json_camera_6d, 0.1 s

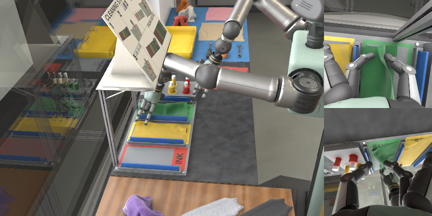R 179 -103 1773, -40 75 53, -15 52 -84, 25, tips 0 -22 145, 23 103 129, 0 20 147, -23 101 131. L -87 11 1826, -40 70 59, 14 -59 80, 20, tips 0 23 145, 23 -102 129, 0 -15 147, -23 -102 130. Base. Camera 1097, -7 -81 -58
{"right": {"position": [0.179, -0.103, 1.773], "rotation": [0.904, 0.417, 0.092, -0.153, 0.517, -0.842], "gripper": 0.025, "thumb": [0.000, -0.022, 0.145], "index": [0.023, 0.103, 0.129], "middle": [0.000, 0.020, 0.147], "ring": [-0.023, 0.101, 0.131]}, "left": {"position": [-0.087, 0.011, 1.826], "rotation": [-0.906, -0.399, -0.140, 0.136, -0.589, 0.796], "gripper": 0.020, "thumb": [0.000, 0.023, 0.145], "index": [0.023, -0.102, 0.129], "middle": [0.000, -0.015, 0.147], "ring": [-0.023, -0.102, 0.130]}, "base": [0.000, 0.000, 0.000]}

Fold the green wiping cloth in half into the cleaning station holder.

{"right": {"position": [0.179, -0.103, 1.773], "rotation": [0.904, 0.417, 0.092, -0.153, 0.517, -0.842], "gripper": 0.025, "thumb": [0.000, -0.022, 0.145], "index": [0.023, 0.102, 0.129], "middle": [0.000, 0.021, 0.146], "ring": [-0.023, 0.104, 0.128]}, "left": {"position": [-0.087, 0.010, 1.826], "rotation": [-0.906, -0.399, -0.140, 0.136, -0.589, 0.796], "gripper": 0.020, "thumb": [0.000, 0.023, 0.145], "index": [0.023, -0.103, 0.129], "middle": [0.000, -0.016, 0.146], "ring": [-0.023, -0.104, 0.128]}, "base": [0.000, 0.000, 0.000]}
